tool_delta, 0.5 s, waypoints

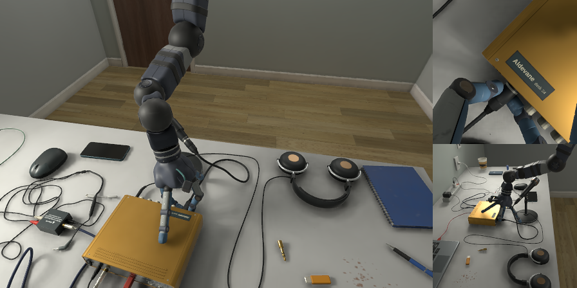R -77 543 382, 20 94 -26, -93 27 24, 11, tips 0 -14 146, 115 -1 129, -1 14 146, -116 0 128. Base. Camera 570, 0 65 76, 100 0 0

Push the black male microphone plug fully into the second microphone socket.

R500500491500500500507t500495500i500500500m500504500r500500500 B500500500
